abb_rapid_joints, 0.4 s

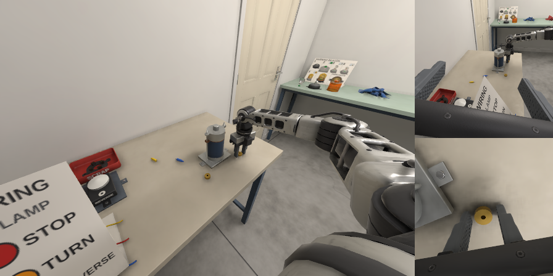R joints 67 60 -77 72 -99 80 11, 485 -431 15, -1 0 -100, 2 -100 0, 38. L joints 26 58 39 112 -53 90 -35, 332 315 444, 45 -87 -18, -87 -40 -29, 110. Torso joints 447. Base. Head -29 36. Camera 117 -42 476, 71 -39 -59, -49 -87 0
T_ROB_R: MoveAbsJ [66.6,59.6,-76.7,72.1,-99.1,80.2,11.0], vmax, fine, tool0;
T_ROB_R: g_MoveTo 37.8;
T_ROB_L: MoveAbsJ [25.5,58.5,38.5,111.9,-53.5,89.6,-35.0], vmax, fine, tool0;
T_ROB_L: g_MoveTo 110.0;
Set_torso [446.6];
Set_base [0.0,0.0,0.0];
Set_head [-29.0,35.9];

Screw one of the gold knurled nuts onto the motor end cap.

T_ROB_R: g_MoveTo 0.0;
